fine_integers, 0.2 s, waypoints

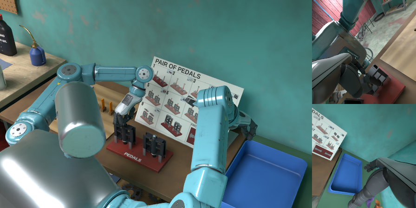R 422 -340 361, 0 0 -100, 97 -26 0, 96, tips 15 -12 123, 21 106 124, 4 106 125. L 471 146 119, 0 0 -100, 100 -1 0, 5, tips 20 -32 107, 18 -59 109, 6 -45 63. Base. Camera -293 -671 1067, 61 52 -60, 66 -75 1
42208,-34002,36077,-24903,-19136,-11,9600,1503,-1205,12306,2122,10565,12425,404,10633,12533,47096,14566,11861,22341,22062,-59,477,2002,-3221,10660,1807,-5931,10876,644,-4464,6317,0,0,0

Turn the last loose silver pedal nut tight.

42187,-34010,36098,-24907,-19138,-15,9600,1500,-1198,12309,2123,10560,12426,403,10630,12534,47106,14576,12861,20015,24185,81,1106,1902,-2621,10660,1707,-6631,10776,644,-4364,6517,1,-7,-1
